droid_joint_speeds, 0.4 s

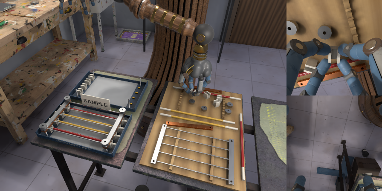R joints 84 65 -101 133 64 -100 -41, 462 -353 236, 0 0 -100, 0 100 0, 195, tips 0 -110 179, 109 0 179, 0 109 179, -109 0 179. L joints -17 64 122 118 -51 -78 36, 346 539 57, 1 0 -100, 86 -51 0, 26, tips 0 23 177, 23 0 177, 1 -22 177, -22 1 177. Torso joints 490. Camera 1049 1027 730, -48 -59 -65, -77 63 -1

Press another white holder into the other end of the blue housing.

[0.00, 0.00, 0.00, 0.00, 0.00, 0.00, 0.00, 0.00, 0.000, 0.000, 0.000, 0.000, 0.000, 0.000, 0.000, 0.000, 0.000, 0.000, 0.000, 0.000, -0.14, 0.09, -0.15, 0.14, -0.15, -0.12, -0.12, 0.94, 0.000, 0.000, 0.000, 0.005, 0.000, 0.002, -0.002, -0.004, 0.005, -0.006, -0.002, 0.003, 0.000]
